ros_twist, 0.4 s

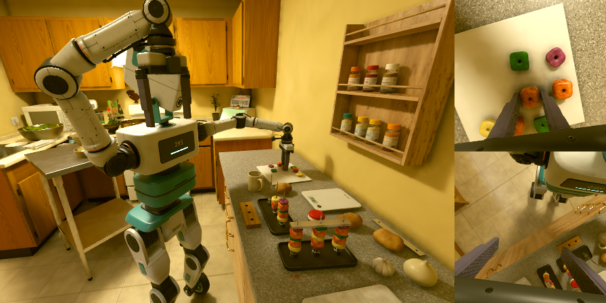R 323 -185 1383, 0 0 -100, 0 100 0, 128. L 425 627 939, 0 0 -100, -61 79 0, 41. Base. Camera 779 -590 1487, -51 79 -33, 84 54 -2

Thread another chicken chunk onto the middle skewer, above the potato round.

right_twist: {linear: {x: 0.000, y: 0.000, z: 0.000}, angular: {x: 0.00, y: 0.00, z: 0.00}}
right_gripper: {position: 0.128}
left_twist: {linear: {x: -0.001, y: 0.000, z: -0.001}, angular: {x: 0.00, y: 0.00, z: 0.00}}
left_gripper: {position: 0.035}
cmd_vel: {linear: {x: 0.000, y: 0.000}, angular: {z: 0.000}}
